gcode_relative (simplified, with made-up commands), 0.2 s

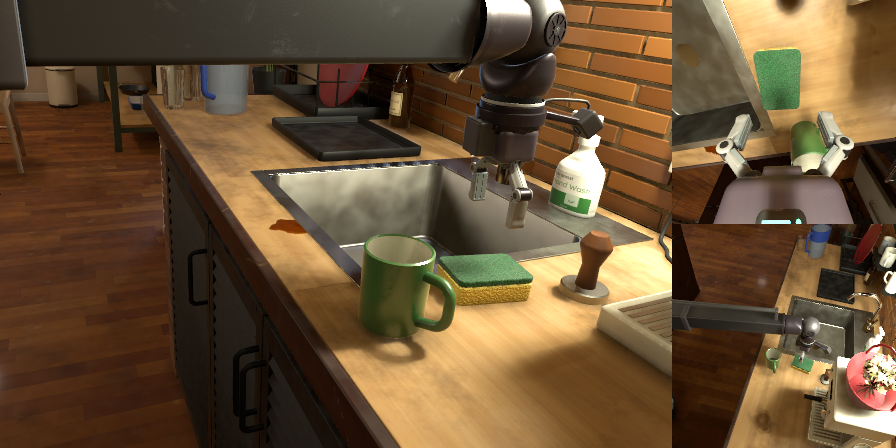R 680 905 103, 4 3 -100, 57 -82 0, 70. Camera 696 305 318, -29 87 -39, 94 35 8

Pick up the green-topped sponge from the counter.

G91 G1 X0.8 Y-0.5 Z-19.9
